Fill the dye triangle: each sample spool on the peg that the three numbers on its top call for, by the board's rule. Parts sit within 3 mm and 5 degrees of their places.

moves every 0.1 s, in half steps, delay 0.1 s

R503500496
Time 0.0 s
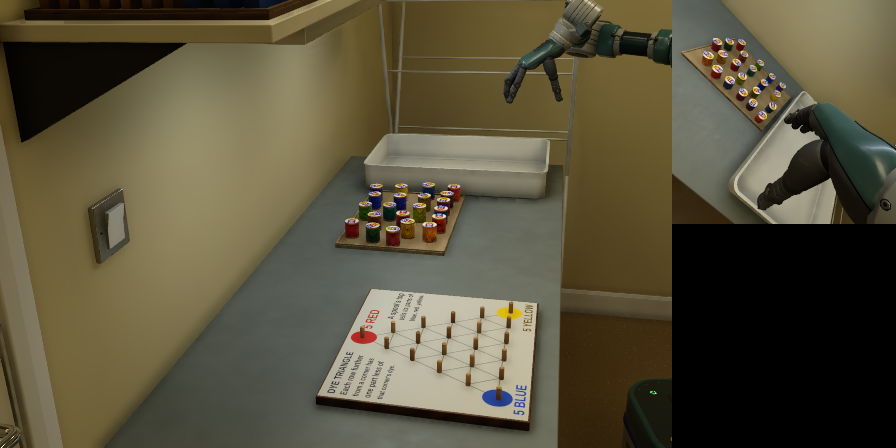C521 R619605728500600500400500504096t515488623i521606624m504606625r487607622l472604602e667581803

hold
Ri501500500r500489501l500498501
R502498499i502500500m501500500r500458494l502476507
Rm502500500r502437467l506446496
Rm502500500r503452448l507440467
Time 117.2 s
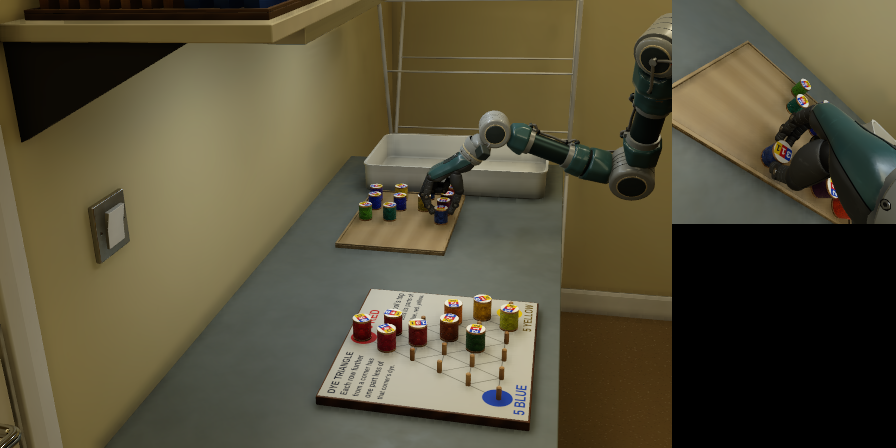C521 R559659690495600501402494521026t515527624i524568625m506569625r490540565l478539559e664637676

R501458497i499493498m500493498r500500497l501501498
R498430492500494500500l500500498
R496414479500486500500r499500497l500500498
R485424449500482500500t501513497l500500498
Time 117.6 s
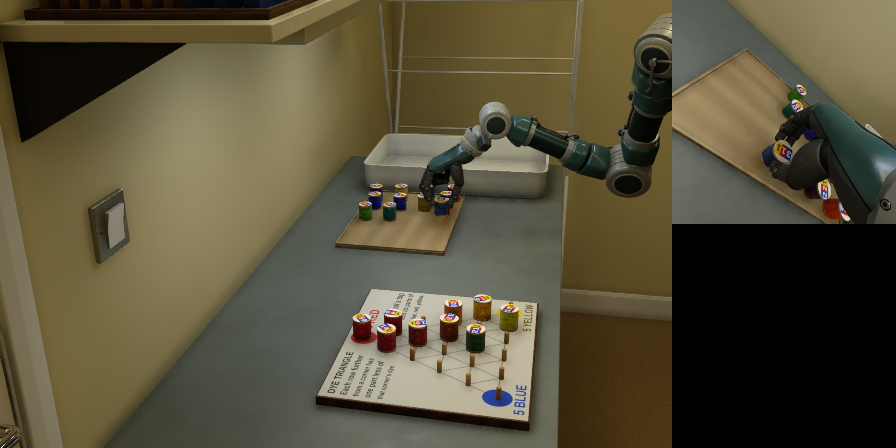C521 R559652690495600501402495519025t515528624i524568625m506568625r491540561l479540555e662635679

R476450415500480500500r500501497l500501498
R469476392500480500500
R469490388500480500500r500501498l500501498
R469498388500482500500
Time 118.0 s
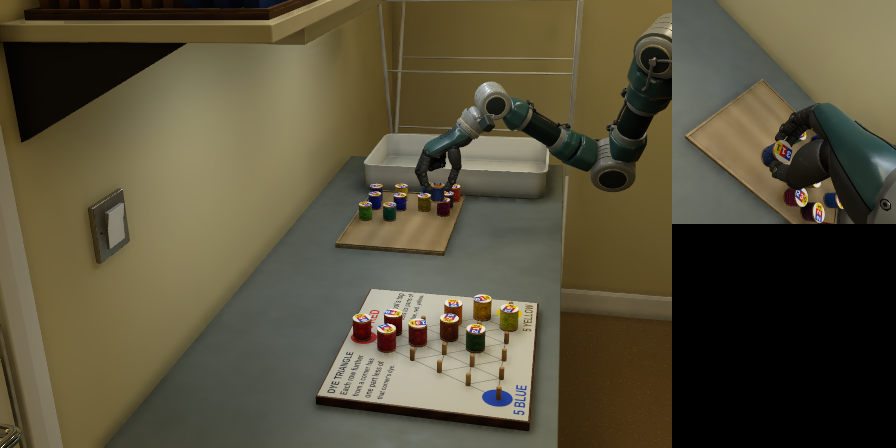C521 R555641676494600501400494506025t515528624i524568625m506568625r490541558l479541553e653634682

R471498387500482500500
R473498386500480500500r500501499l500501499
R474498385500480500500
R477500386498482501500
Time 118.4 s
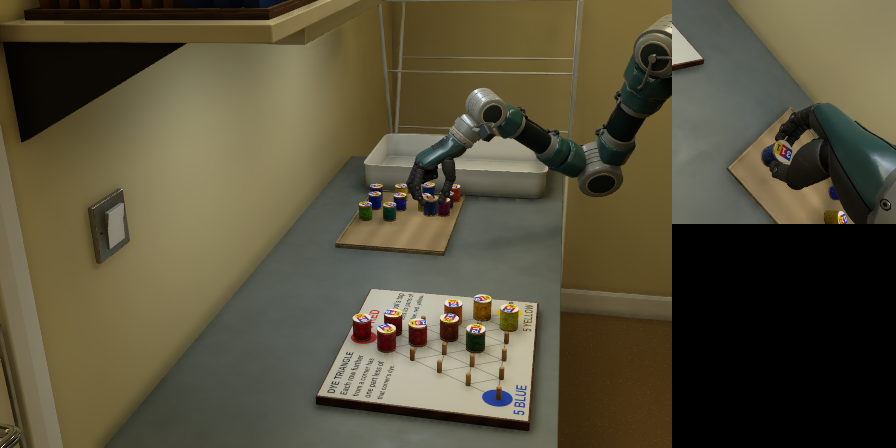C521 R549641656495600500400495495025t515528624i524568625m506568625r490541557l478541551e643635677

R481500386498482501500
R484498387500480500500
R488498385500480500500
R489498384498482501500
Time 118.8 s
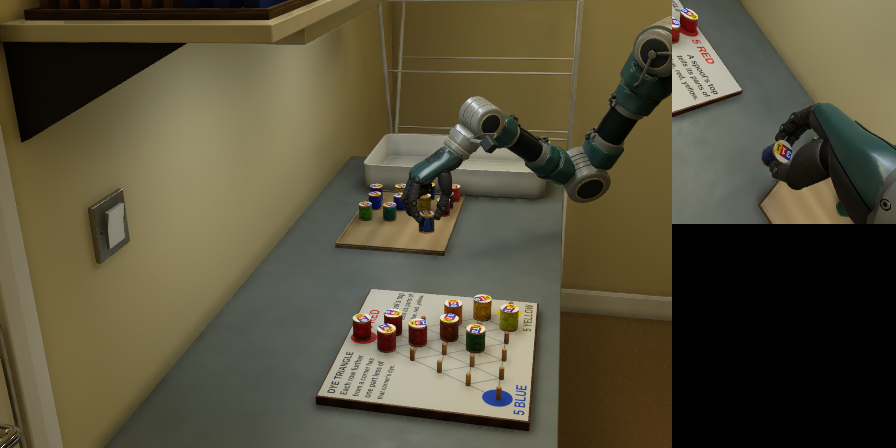C521 R544641630495600500402495480025t515528624i524568625m506568625r490542556l478542551e633635670

R492498385498482501500
R497498385498480501500
R499498386500480500500
R504498385500480500500
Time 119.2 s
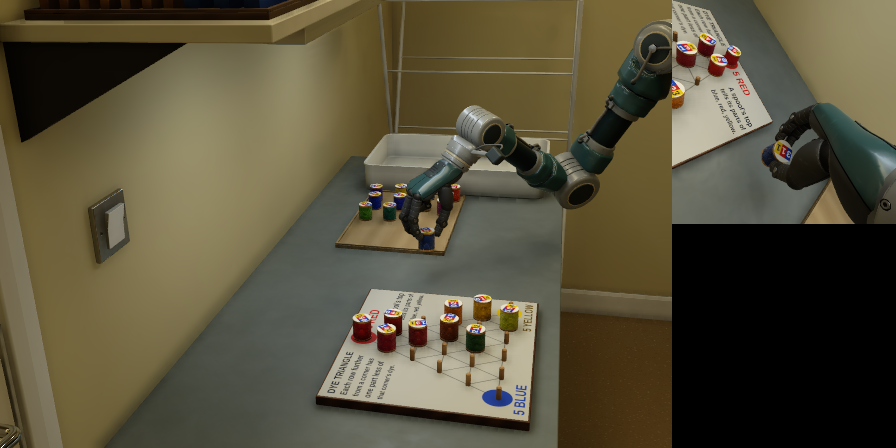C521 R542641607495600499406495467025t515528624i524568625m506568625r490542556l478542551e624635660

R506498385498482501500
R510498384498482501500
R511498386498482501500
R515498384500480500500
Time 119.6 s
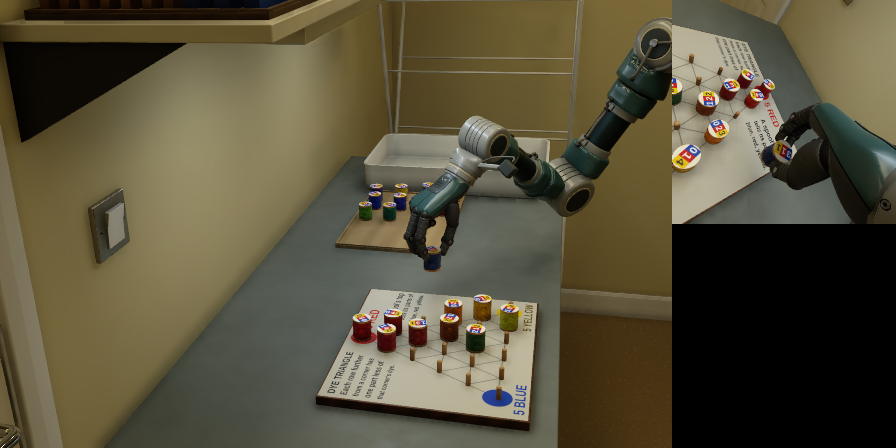C521 R543641584495600498411495455025t515528624i524568625m506568625r490542556l478542551e618634647

R515498386498480501500
R519498384498480501500
R520498386498482501500
R523498387500482500500
